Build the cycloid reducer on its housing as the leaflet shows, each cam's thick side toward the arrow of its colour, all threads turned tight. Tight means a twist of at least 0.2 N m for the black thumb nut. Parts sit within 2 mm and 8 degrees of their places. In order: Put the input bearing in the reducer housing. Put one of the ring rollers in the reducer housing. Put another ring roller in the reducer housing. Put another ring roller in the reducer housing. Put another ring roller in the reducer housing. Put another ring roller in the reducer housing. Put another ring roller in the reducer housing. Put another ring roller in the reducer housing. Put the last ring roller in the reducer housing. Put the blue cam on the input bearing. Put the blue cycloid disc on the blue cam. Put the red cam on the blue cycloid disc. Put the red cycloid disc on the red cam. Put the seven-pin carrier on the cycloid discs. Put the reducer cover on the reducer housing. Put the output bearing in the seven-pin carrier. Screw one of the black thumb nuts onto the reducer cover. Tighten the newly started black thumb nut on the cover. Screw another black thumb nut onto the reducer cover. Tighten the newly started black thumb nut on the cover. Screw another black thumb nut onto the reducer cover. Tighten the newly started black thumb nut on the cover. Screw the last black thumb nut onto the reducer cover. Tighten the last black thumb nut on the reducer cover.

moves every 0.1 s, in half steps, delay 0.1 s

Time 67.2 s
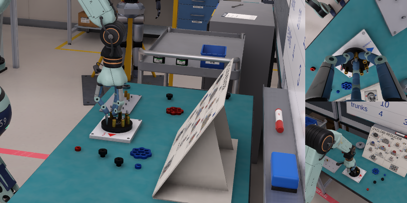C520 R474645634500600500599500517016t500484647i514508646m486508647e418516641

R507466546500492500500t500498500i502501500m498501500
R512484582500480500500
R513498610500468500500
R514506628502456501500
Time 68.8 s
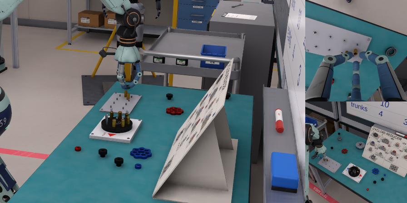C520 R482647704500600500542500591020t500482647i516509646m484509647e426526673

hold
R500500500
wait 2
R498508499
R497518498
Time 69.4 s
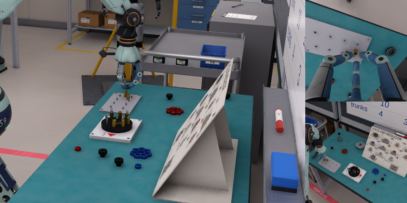C520 R482647704500600500542500591020t500482647i516509646m484509647e426526673

R497524498
R499524497t500505500i496498500m504498500
R501520498
R500516500t500506500i496498500m505498500
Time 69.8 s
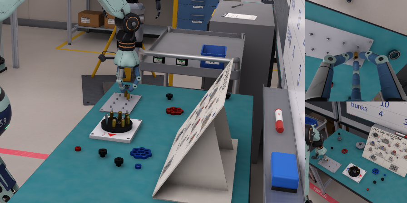C520 R482651703500600500542500591018t500483647i515508646m485509647e428528673

Rt500506500i496498500m505497500
R500504500t500505500i496498500m505497500
Rt500502499i498499499m503498499
Rt500506496i493496496m508495495
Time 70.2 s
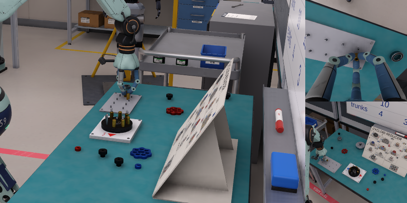C520 R482653703500600500542500591009t500489648i512507647m489507648e429529674

Rt500510494i488493492m513492491
Rt500511494i486492492m514492491
R500496500
R500480500i487493492
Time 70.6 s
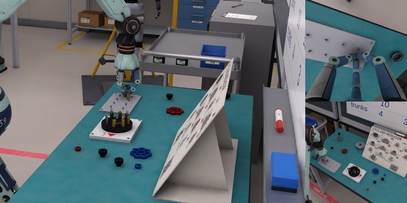C520 R482653703500600500542500591006t500490646i511506646m490506647e429529674

R499462497
R497456486500502500500
R495458469500504500500
R490464436500504500500
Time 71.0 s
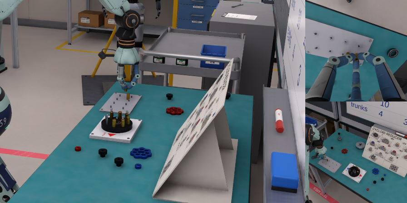C520 R482647702500600500543500590006t500490646i511506646m490506647e426525672

R485470405499504502500
R483478385499506502500
R482482382500506500500
R482484379500506500500
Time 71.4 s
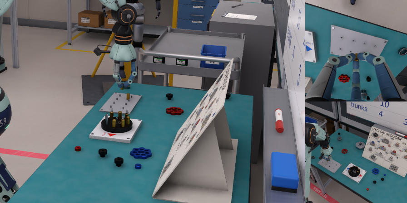C520 R479640683500600500546500589006t500490646i511506646m490506647e420518662

R479484375497506501500
R480484378497506501500
R480486378499506502500
R482492382499506502500
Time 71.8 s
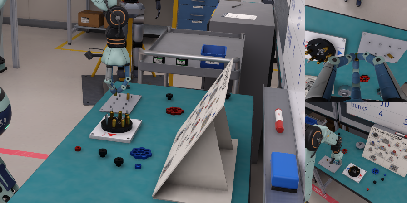C520 R474637656500600500550500587006t500490646i511506646m490506647e414512650

R485500393497506501500
R487512413497506501500
R489520437497506501500m514494492
R494526464497506501500
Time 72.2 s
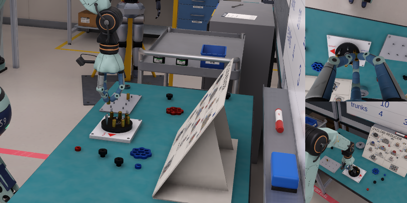C520 R470637632500600500554500584006t500490646i511506646m490506647e412512640

R498526485
R500516496
R500506500
hold
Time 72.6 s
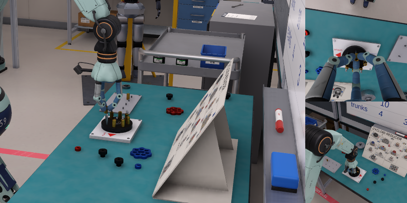C520 R470641628499600499556501583006t500490646i511506646m490506647e414513639

hold
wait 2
R503502499
R504504498
R501504498
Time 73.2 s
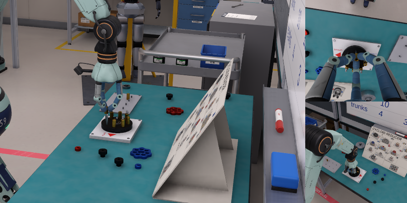C520 R470642628499600499556501583006t500490646i511506646m490506647e414514639

R500506500
R500508500
R500510500
R500510500
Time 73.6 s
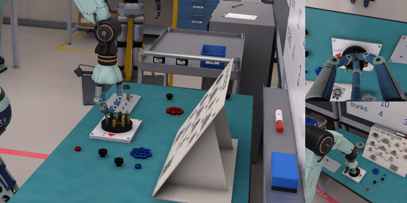C520 R470643628500600499556501583006t500490646i511506646m490506647e415514639

R500512500
R500510500
R500510500
R500510500501500498500
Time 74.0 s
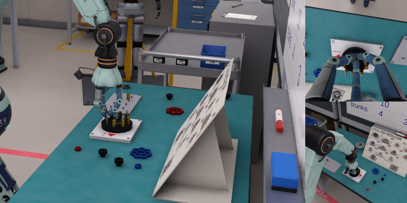C520 R470646628499600499556501583006t500490646i511506646m490506647e417516638

R500510500t500505498i493496497m508497496
R500510500t500501500i499500500m501500500
R502508501t500498500i502501500m498501500
Rt500496499i503502499m497502499
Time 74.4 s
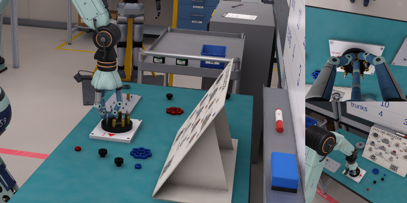C520 R470648628500600500556500583009t500489647i512506647m489507647e418516638

R500502500t500497499m497502499
Ri502501500m498501500
Rt500498500i500500501
R500488500
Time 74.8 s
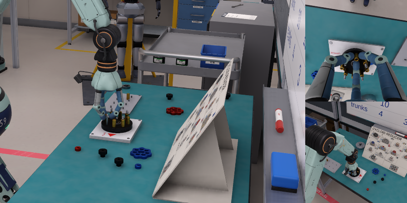C520 R470648628500600500556500583015t500486646i514508646m486508646e418517638

R500466500
R502454508
R505456519
R510468546t500498501i502501500m498501500
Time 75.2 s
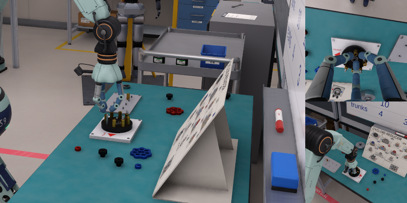C520 R470641629500600500556500583015t500484646i514508647m486508647e415514639

R517484580
R523496609
R528504624
R529510630
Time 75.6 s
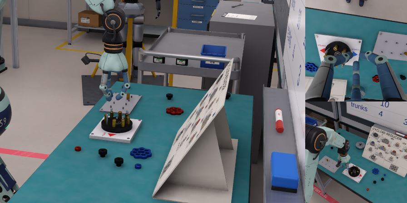C520 R474638648500600499556501583019t500482647i515509647m485509647e414512646

R527512630502500501500
R527512630
R528512629
R525514618
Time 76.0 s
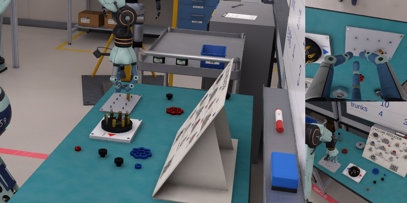C520 R481640677500600499556501583019t500482647i516509647m484509647e420517657

R521520597
R515524568
R508526537
R503522514
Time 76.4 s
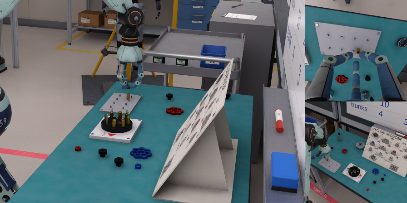C520 R485644695499600499556501583020t500482647i516509647m484509647e425524668

hold
R500502500
hold
hold
hold
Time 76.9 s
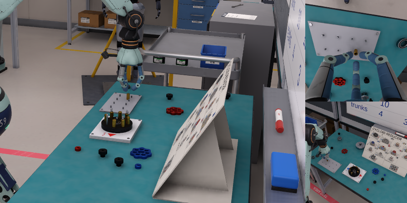C520 R485647696500600500556500583020t500482647i516509647m484509647e427526669

R500508500
R497516501
R497522501
R498524499t500506500i495498500m504497500
R501522498
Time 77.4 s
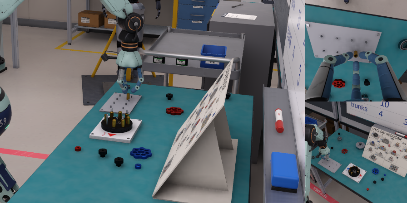C520 R484650696500600500556500583020t500482647i516509647m484509647e428527670

R500516500t500506500i495497500m504497500
R500508500t500506500i495497500m505498500
Rt500501500i497498500m501500500
R500502500t500504497i494497496m506497496
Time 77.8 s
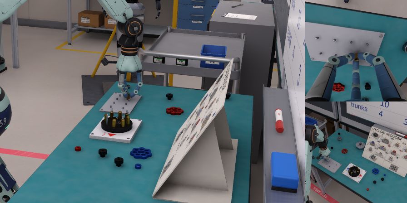C520 R485653696500600500556500583009t500489648i511506647m488507647e430529670

Rt500508495i489494493m511494493
Rt500512493i486492490m515492491
Rt500511494i487493491m514492492
R500496500i487493492
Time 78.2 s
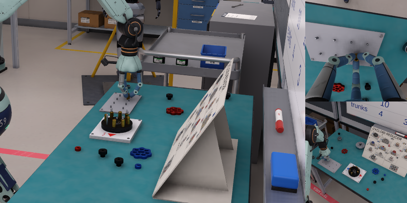C520 R485653696500600500556500583006t500490646i510506646m489506646e430529670

R501480498t500510495
R498464492
R493458465500492500500
R488460434500484500500
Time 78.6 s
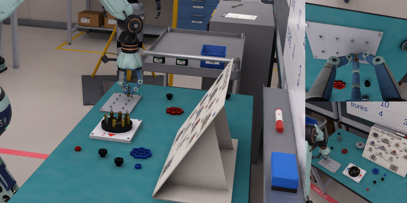C520 R484648695500600500555500583006t500490646i510506646m489506646e426525668

R483466404500480500500
R480474383499476502500
R478478373499472502500
R478478370500470500500
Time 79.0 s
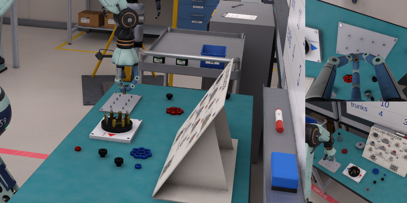C520 R481642676500600500543500590006t500490646i510506646m489506646e421519659

R478478373498472499500
R478478370497472501500
R478480373497472501500
R480482378497472501500
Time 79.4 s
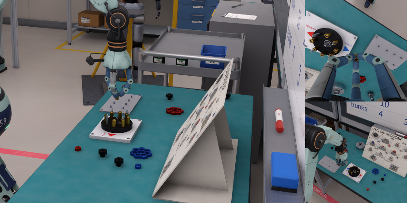C520 R476637648500600500523499597006t500490646i510506646m489506646e415513647

R481490395497472501500
R485502421497472501500
R493514449497478501500
R497520475499488502500
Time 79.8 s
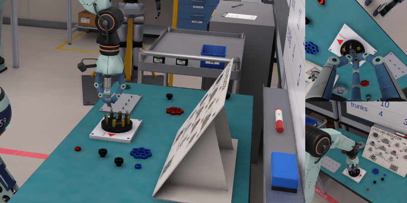C520 R472635625500600500501500600006t500490646i510506646m489506646e411511639

R499514490
R501504498498498499500
hold
hold
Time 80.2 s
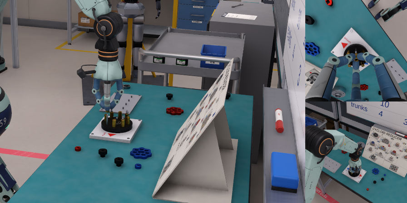C520 R471638622500600500495500600006t500490646i510506646m489506646e413513637

hold
R501502498
R499504497
R499504497
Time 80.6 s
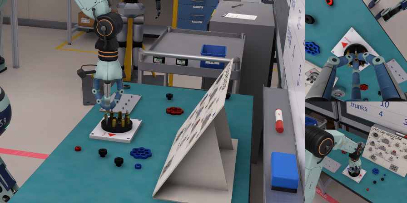C520 R471638622500600499495501600006t500490646i510506646m489506646e413513637

R501504498i487494493
R501506498
R500508500
R500510500
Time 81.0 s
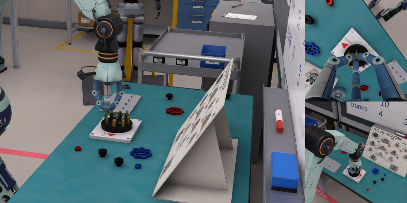C520 R471639621500600499495501600006t500490646i510506646m489506646e414513637

R500510500
R502512501
R502512501
R500510500
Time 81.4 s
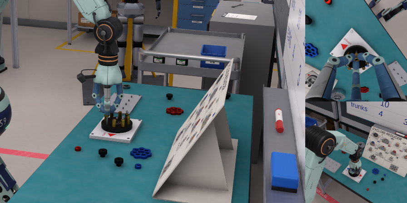C520 R471641621500600499495501600006t500490646i510506646m489506646e415514636

R500510500
R502512501
R502512501
R502512501
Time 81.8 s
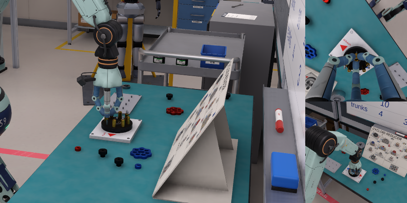C520 R471644621500600499495501600006t500490646i510506646m489506646e416516636

R502512501
R502512501
R502510501
R502510501t500505497i493497496m507497496
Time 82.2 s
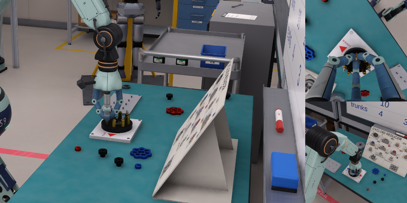C520 R471646621500600499495501600006t500490646i510506646m489506646e418517636

R502512501t500501500i499500500m501500500
R502510501t500498500i502501500m498501500
Rt500496500i503502500m496502500
hold
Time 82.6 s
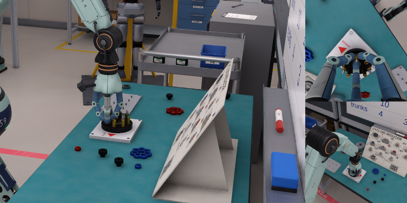C520 R472648621500600499495501600010t500488647i512507647m488507646e419518635

Rm499500500
Rt500498500
R498486499m500500501
R498462499
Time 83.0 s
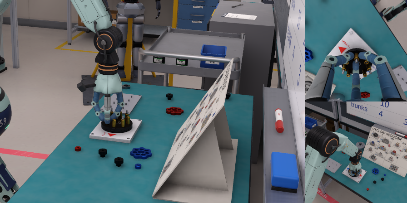C520 R472648621500600499495501600015t500485646i514508647m486507646e419518635

R500448500t500499500
R500452500
R500466500
hold
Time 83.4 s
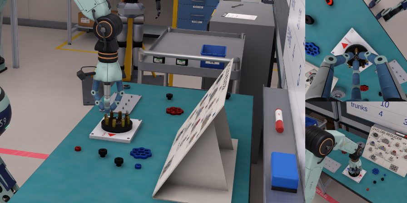C520 R471638621501600499495501600016t500484646i514508647m486508647e413513637

hold
R502500501
hold
R500500500 B502501500
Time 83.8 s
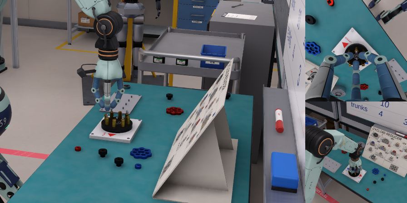C520 R472637622500600499495501600016t500484646i514508647m486508647e412513637

B506506502
B512512504
B519518505
B525524506
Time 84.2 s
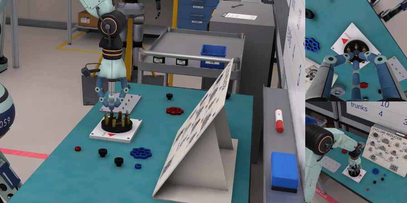C520 R476637624501600499494501600016t500484646i514508647m486508647e416513639

B529528508
B533532510
B535534510
B536535510
